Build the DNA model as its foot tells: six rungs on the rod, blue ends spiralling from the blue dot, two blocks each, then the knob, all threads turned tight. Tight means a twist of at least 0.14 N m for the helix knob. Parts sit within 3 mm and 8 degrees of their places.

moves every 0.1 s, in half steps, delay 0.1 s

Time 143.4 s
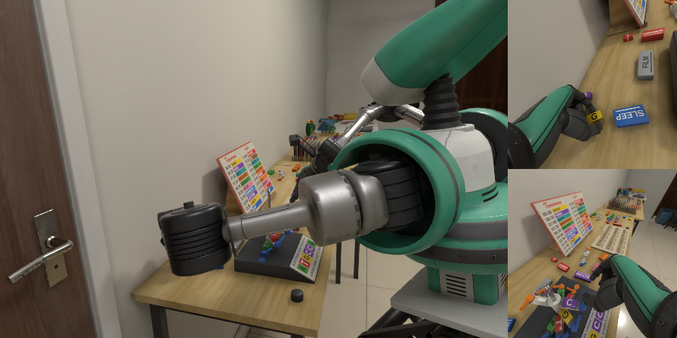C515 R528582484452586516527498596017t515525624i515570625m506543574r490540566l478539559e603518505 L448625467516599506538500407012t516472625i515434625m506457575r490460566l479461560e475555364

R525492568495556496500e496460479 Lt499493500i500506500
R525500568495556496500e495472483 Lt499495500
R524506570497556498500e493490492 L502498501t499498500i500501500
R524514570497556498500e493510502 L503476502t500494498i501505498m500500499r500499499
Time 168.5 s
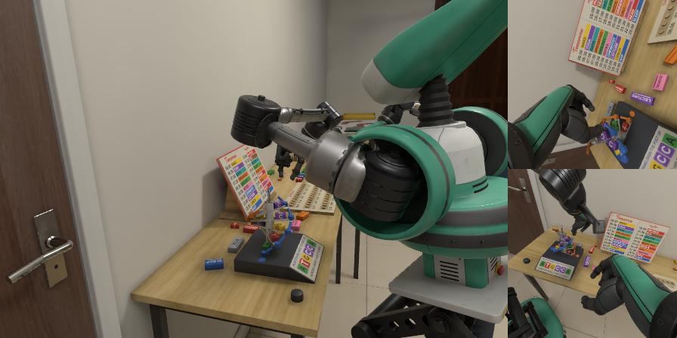C515 R587562506483590460407500538025t515519624i515574625m507543574r490540566l479539560e694549496 L524569498470591471570500428017t515476624i515430625m506457574r490460566l478461559e500519428

B521462499
B523458499
B526455500
B528451500
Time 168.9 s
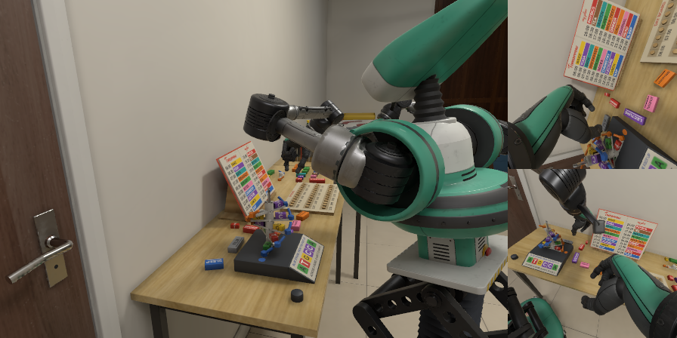C515 R594562525483590460408500538025t515519624i515574625m507543574r490540566l479539560e700549514 L531570518470591471570500428017t515476624i515430625m506457574r490460566l478461559e506519446

B529448500
B531446500
B532444500
B533441499
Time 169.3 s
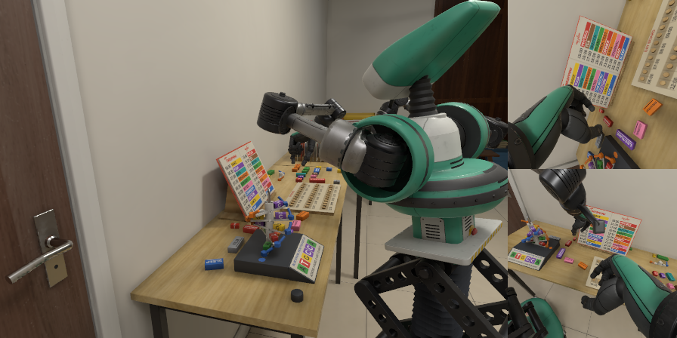C515 R602562551483590459408500538025t515519624i515574625m507543574r490540566l479539560e709549538 L539570543470591471570500428017t515476624i515430625m506457574r490460566l478461559e515519470

B534439500
B535438500
B535437500
B536436499
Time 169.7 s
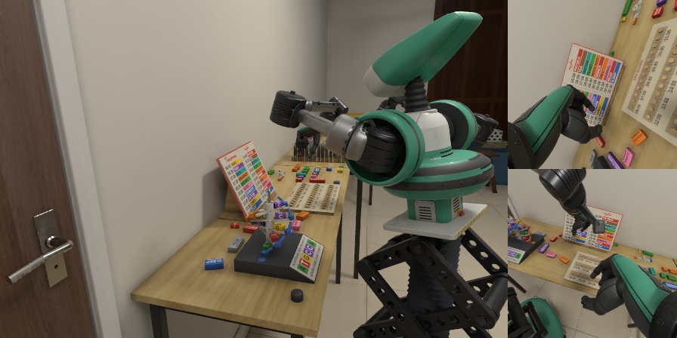C515 R613562580483590459408500538025t515519624i515574625m507543574r490540566l479539560e719549567 L550570572470591471570500428017t515476624i515430625m506457574r490460566l478461559e525519499

B536436499
R500500500 B536436500
B536436500
B536436500
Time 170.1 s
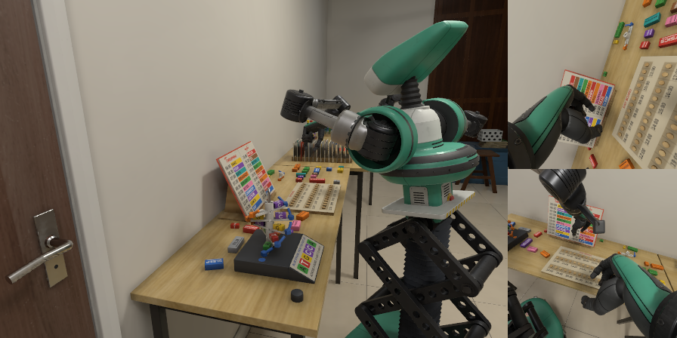C515 R624562610483590459408500538025t515519624i515574625m507543574r490540566l479539560e730549597 L561570603470591471570500428017t515476624i515430625m506457574r490460566l478461559e536519529

B536437499
B535438500
B534440500
B532442500
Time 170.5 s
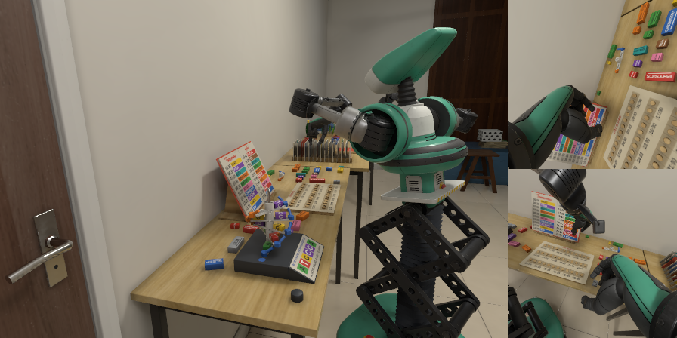C515 R634562640483590459408500538025t515519624i515574625m507543574r490540566l479539560e741549627 L571570633470591471569500428017t515476624i515430625m506457574r490460566l478461559e546519560

B531444499
B530446499
B529449500
B527452500
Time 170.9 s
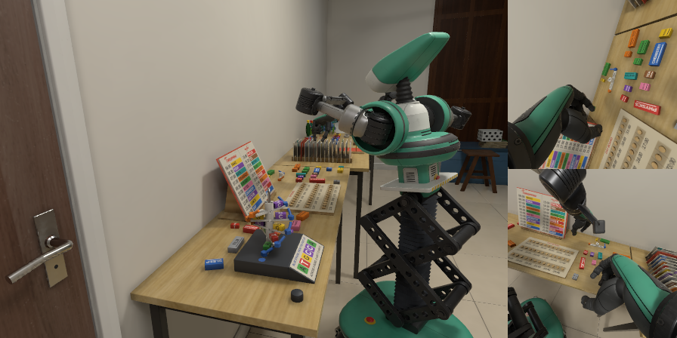C515 R644562667483590459408500539025t515519624i515574625m507543574r490540566l479539560e750549654 L581570659470591471569500428017t515476624i515430625m506457574r490460566l478461559e556519587

B526455500
B524459500
B521463500
B519466500
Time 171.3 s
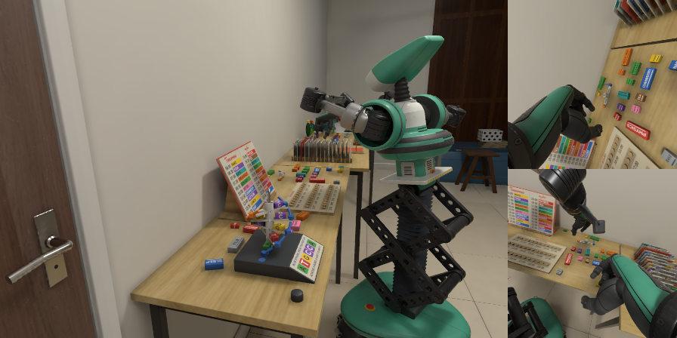C515 R651562688483590459408500538025t515519624i515574625m507543574r490540566l479539560e758549676 L588570680470591471569500428017t515476624i515430625m506457574r490460566l478461559e564519608

B517470500
B514474500
B512479499
B510483499
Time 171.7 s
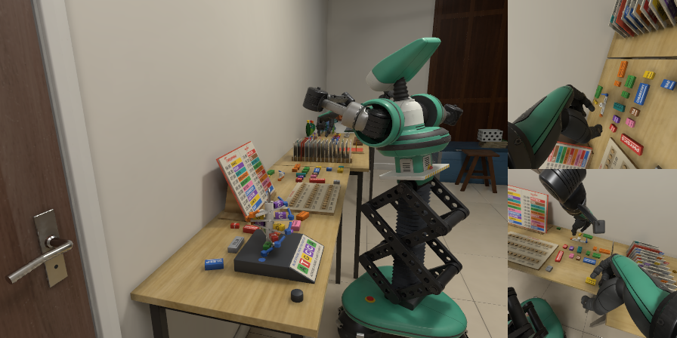C515 R656562701483590459408500539025t515519624i515574625m507543574r490540566l479539560e763549690 L593570694470591471569500428017t515476624i515430625m506457574r490460566l478461559e569519623

B507488500
B504492501
hold
hold
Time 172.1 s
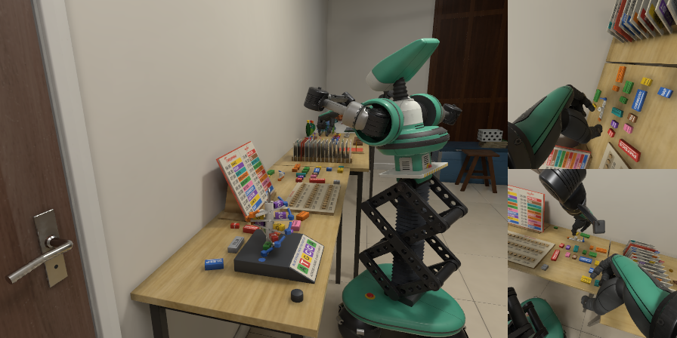C515 R658562706483590459408500539025t515519624i515574625m507543574r490540566l479539560e765549696 L595570699470591471569500428017t515476624i515430625m506457574r490460566l478461559e571519629

hold
hold
hold
hold
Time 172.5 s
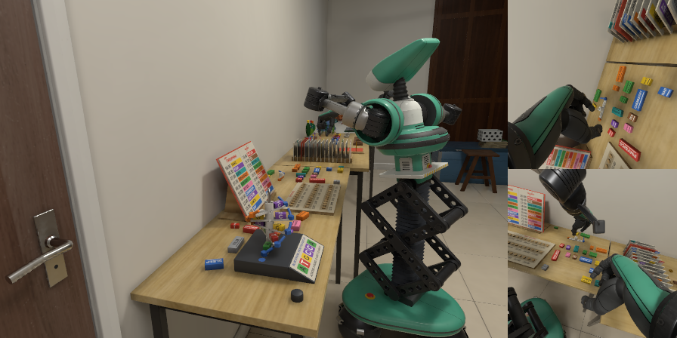C515 R658562706483590460408500539025t515519624i515574625m507543574r490540566l479539560e765549696 L595570698470591471569500428017t515476624i515430625m506457574r490460566l478461559e571519629

hold
hold
L476512499504484495500t500502500i500498500e494504495
L453526499510468490500e488498486
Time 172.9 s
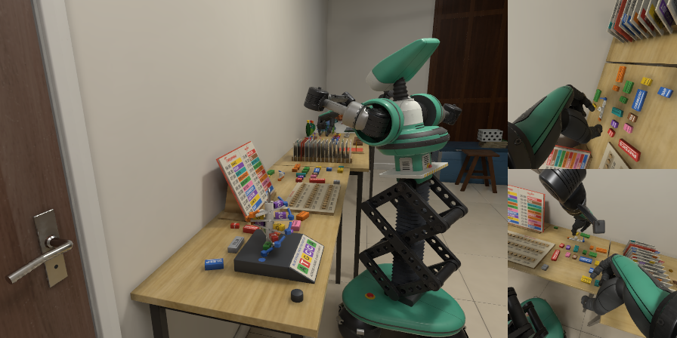C515 R658562706483590460408500539025t515519624i515574625m507543574r490540566l479539560e765549697 L595570698471591471570500429017t515476624i515430625m506457574r490460566l478461559e571519629

L436534498514456488500e480504480
L426536498517450488500e476520481
L423540498519448489500e475528483
L424540496522446492500
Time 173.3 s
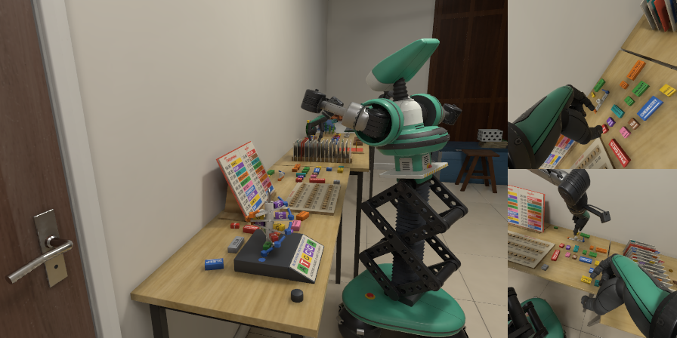C515 R658562706483590460408500539025t515519624i515574625m507543574r490540566l479539560e765550697 L580578698488596475590500457020t515478625i515428625m506457574r490460566l478461559e567521626

L425542495522446494500
L425540495521448496500
L425540495521448499500
L428542494523448500500
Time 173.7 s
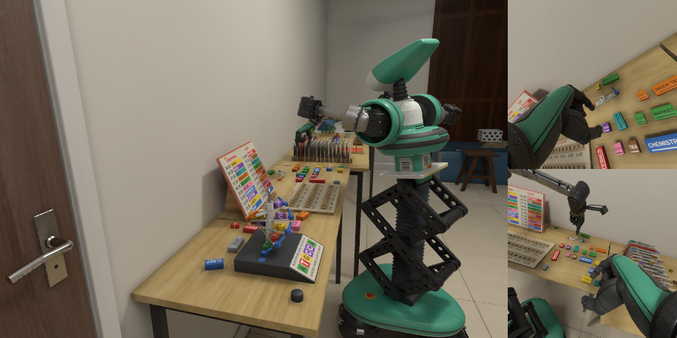C515 R658562706483590460408500539025t515519624i515574625m507543574r490540566l479539560e765550697 L564587698500599489600500496020t515478625i515428625m506457574r490460566l478461559e562528622

L430542496523448503500e491526493
L430540496521448506500e495522496
L431540494519448508500e499526502
L431544494521446509500e501530506
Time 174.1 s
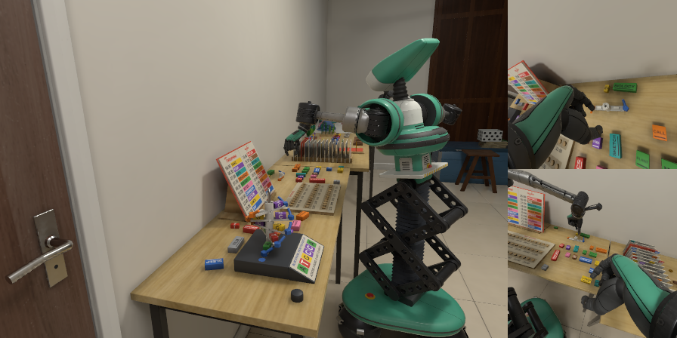C515 R658562706483590460408500539025t515519624i515574625m507543574r490540566l479539560e765550697 L549596697498600506594500535020t515478625i515428625m506457574r490460566l478461559e560534620

L430542496520446510500
L432544495517448514500
L434542497516448515500
L436542498515450517500
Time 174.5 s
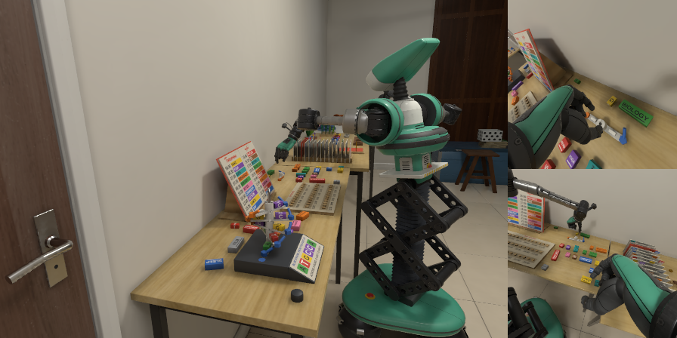C515 R658562706483590460408500539025t515519624i515574625m507543574r490540566l479539560e765549697 L533605697484597517572500569020t515478625i515428625m506457574r490460566l478461559e561541623

L443536498510456516500
L457528497507466513500
L478514498504482508500
L493504499
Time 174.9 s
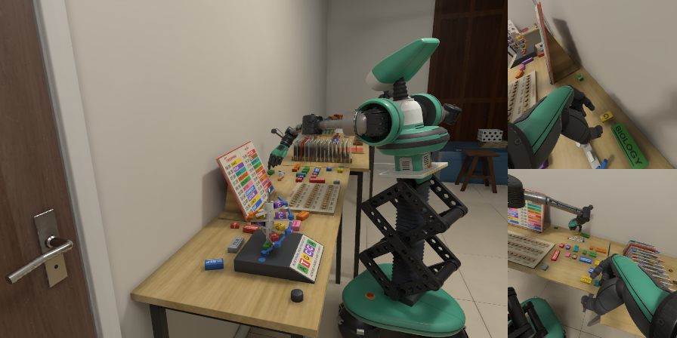C515 R658562706483590460408500539025t515519624i515574625m507543574r490540566l479539560e765549697 L521612696469594517549500587020t515478625i515428625m506457574r490460566l478461559e567549630

hold
L503498500500500500500
L502498501
hold
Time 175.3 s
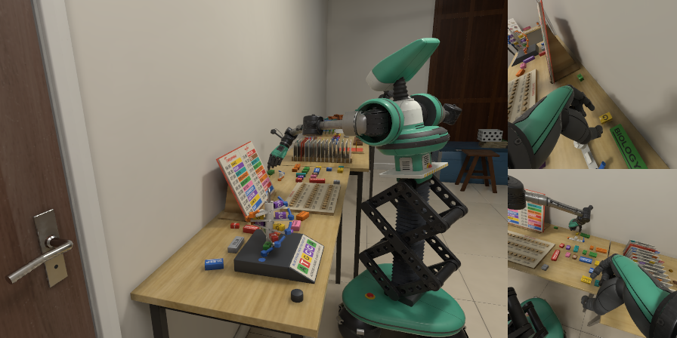C515 R658562706483590460408500539025t515519624i515574625m507543574r490540566l479539560e765549697 L521612696468593517548500588020t515478625i515428625m506457574r490460566l478461559e568550631

L500500500
hold
hold
L485514496
L472530493
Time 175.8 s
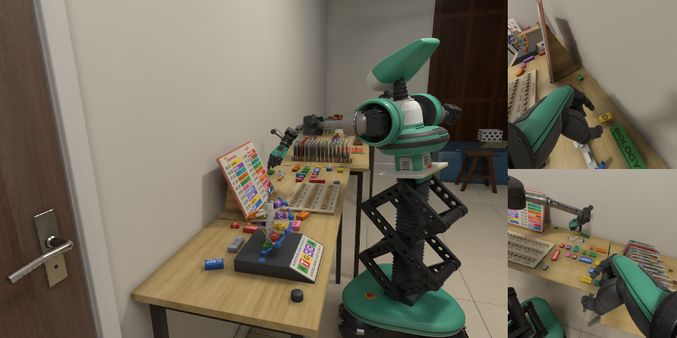C515 R658562706483590460408500539025t515519624i515574625m507543574r490540566l479539560e765549697 L521613697469593517548500588020t515478625i515428625m506457574r490460566l478461559e568550631

L471544492
L478548493
L488542496
L496532499
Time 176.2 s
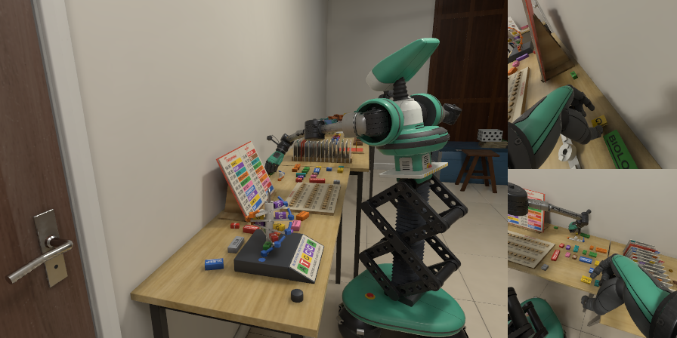C515 R658562706483590460408500539025t515519624i515574625m507543574r490540566l479539560e765549697 L515622695469593517548500588020t515478625i515428625m506457574r490460566l478461559e570555633

L500518500
hold
Lt500501500
L498506499
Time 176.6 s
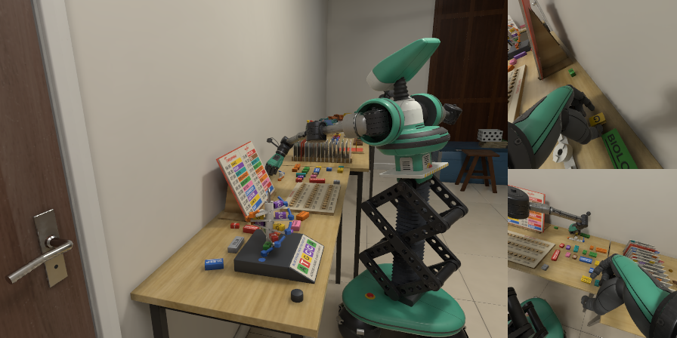C515 R658562706483590460408500539025t515519624i515574625m507543574r490540566l479539560e765549697 L515624695468593517548500588019t515477624i515428625m506457574r490460566l478461559e572557634

Lt500498500i500502500
L498502499t500496500i500504500
L497498498
Lt500496500i500504500
L498498499t500496500i500504500
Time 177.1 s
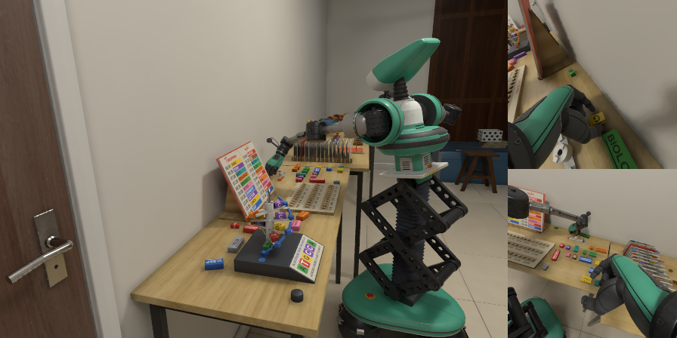C515 R658562706483590459408500539025t515519624i515574625m507543574r490540566l479539560e765549697 L514624695469593517548500588016t516475624i515431625m506457574r490460566l478461559e572557633

Li500504500
L500498500t499496500i500505500
Lt499496500i500505500
Lt499496500i500505500
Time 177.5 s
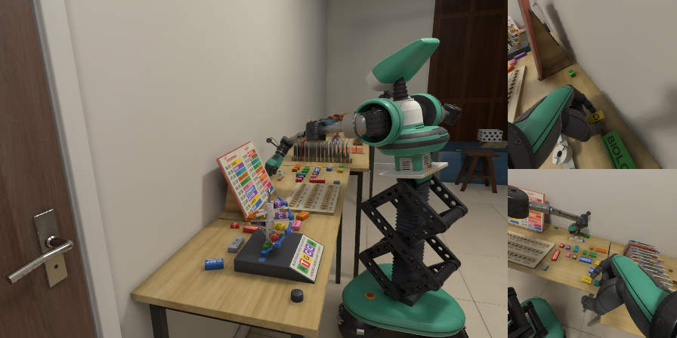C515 R658562706483590460408500539025t515519624i515574625m507543574r490540566l479539560e765549697 L514624695468593517548500588010t515471624i515436625m506457574r490460566l478461559e572557633

Lt500496500i500505500
Lt500497499i500503499
Lt501493498i501507497m500500498r500500498l501499499
L501496498t501489496i502511496m500500497r500500497l501500497
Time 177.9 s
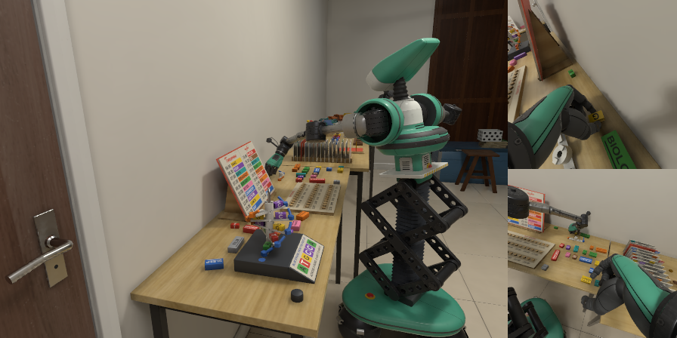C515 R658562706483590460408500539025t515519624i515574625m507543574r490540566l479539560e765549697 L514624695468593517548500588006t515469625i515439626m506457574r490460566l478461559e572557633

L505478494m500500497l501500497e478476486
L508456486t501489497m500500497r500500497l501500497
L509446469502512501500m500500497r500500497
L510444455502524501500m500500497l500500498
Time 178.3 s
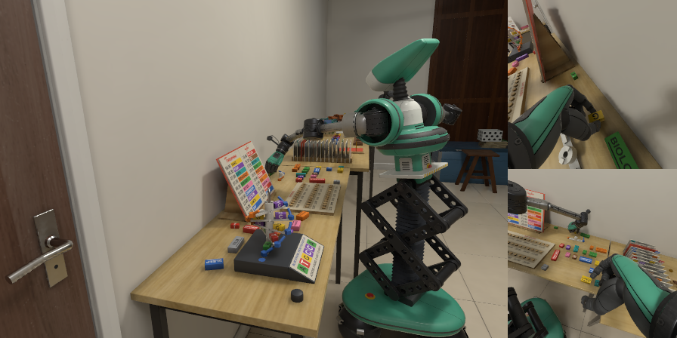C515 R658562706483590459408500539025t515519624i515574625m507543574r490540566l479539560e765550697 L515620694468593517548500588005t515468624i516440625m506456571r490460563l479461556e567553630

L509446441500538500500m500500497r500500497l500500498
L512446433500550500500
L512448426500556500500m500500497r500499497l500499498e453452362
L512448423500558500500e470460357
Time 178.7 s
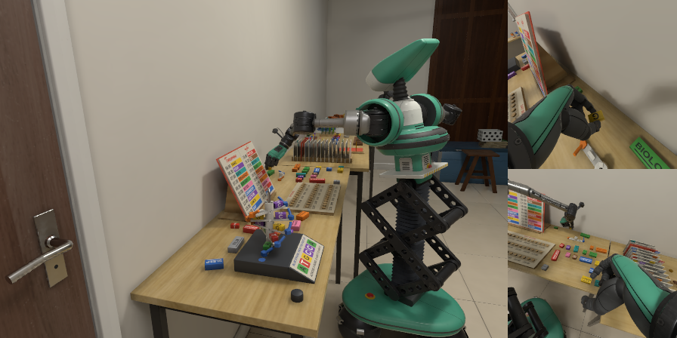C515 R658562706483590459408500538025t515519624i515574625m507543574r490540566l479539560e765550697 L518609682473593525570501572005t515468624i516440625m506456567r490460559l479461554e553542606

L513450421500558500500m500500497e486472349
L515450420498560499500m500499498r499499498l500499499
L513450419497560500500
L513452419499558502500
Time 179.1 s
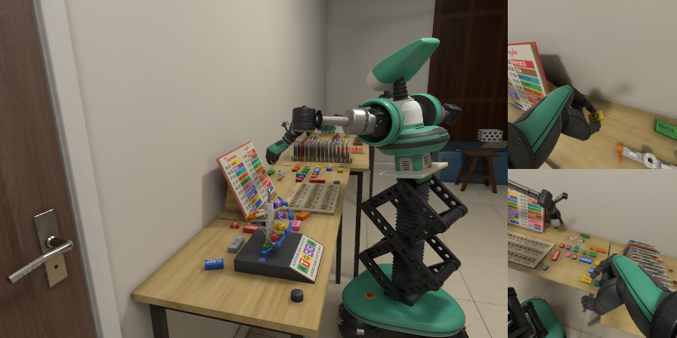C515 R658562706483590459408500538025t515519624i515574625m507543574r490540566l479539560e765549696 L522598665487593534594500535005t515468624i516440625m506456564r490459557l479459552e550536574

L512452420499558502500m500499499r500498499l500499499
L510452419497558500500
L510452419498560499500
L510452419498560499500
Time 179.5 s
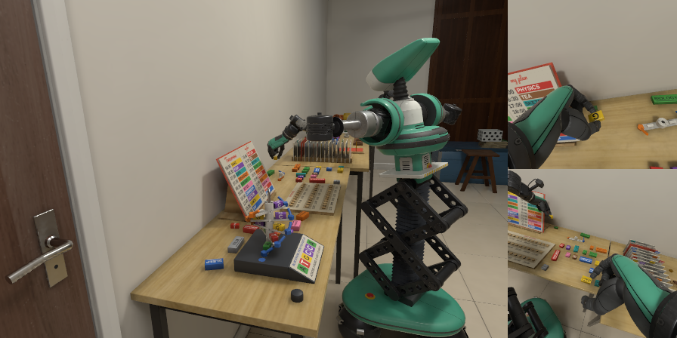C515 R658562706483590459408500539025t515519624i515574625m507543574r490540566l479539560e765549696 L526588648503593536600500491006t515468624i516440625m507455563r490457556l478458551e560541543

L510460429497552500500e563540433
L508468445497542500500e542534462
L503480467498526499500e523518480
L500492487
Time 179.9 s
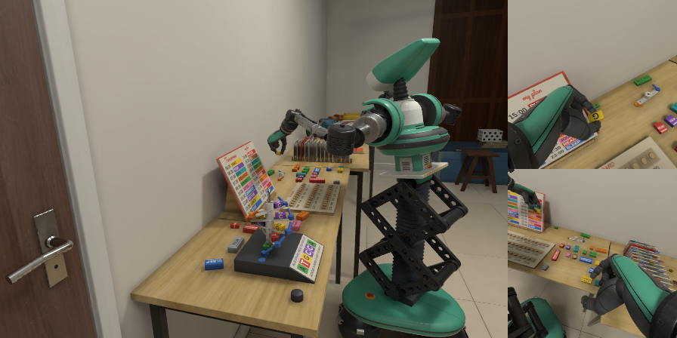C515 R658562706483590459408500539025t515519624i515574625m507543574r490540566l479539560e765550697 L529578633516593532589501454006t515468624i516440625m507454563r490457556l478458551e574550527

hold
hold
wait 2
L501502498
hold
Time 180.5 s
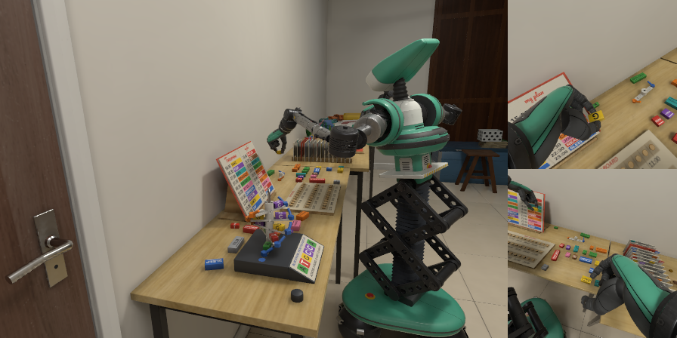C515 R658562706483590460408500539025t515519624i515574625m507543574r490540566l479539560e765550697 L529577631518593531587500450006t515468624i516440625m507454563r490457556l478458551e575550527

hold
hold
B499503505
B497511516
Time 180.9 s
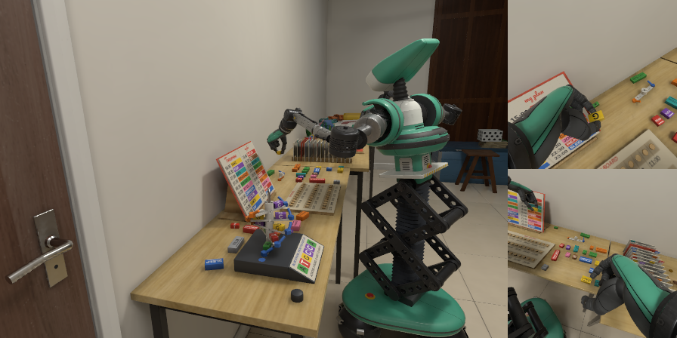C515 R658562706483590459408500538025t515519624i515574625m507543574r490540566l479539560e765550697 L529578631518593531587500450006t515468624i516440625m507454563r490457556l478458551e575550526

B495520530
B492529543
B490536555
B488542564
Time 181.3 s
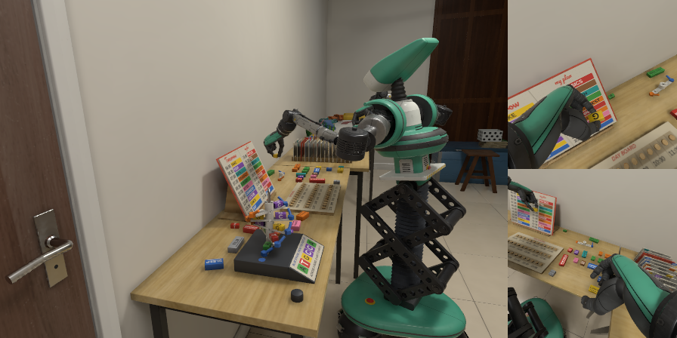C515 R642562696487590458404500529025t515519624i515574625m507543574r490540566l479539560e753550697 L522578608515593532591500459006t515468624i516440625m507454563r490457556l478458551e578550512

B486545569
B485547572
B486546572
B487544568
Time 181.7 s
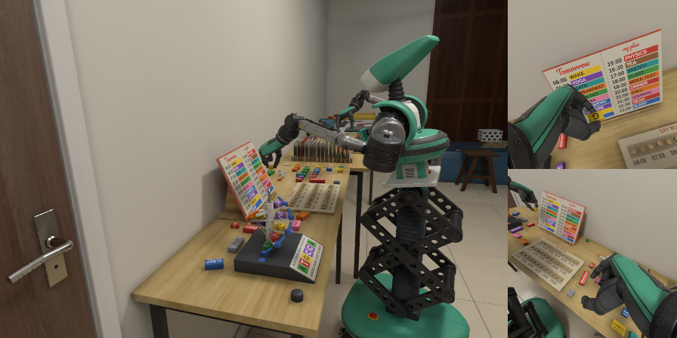C515 R614562669497590456400500508025t515519624i515574625m507543574r490540566l479539560e723550694 L515578557507593535598500480006t515468624i516440625m507454563r490457556l478458551e589550477

B488540562
L502498504 B490534553
B492526541
B495518528
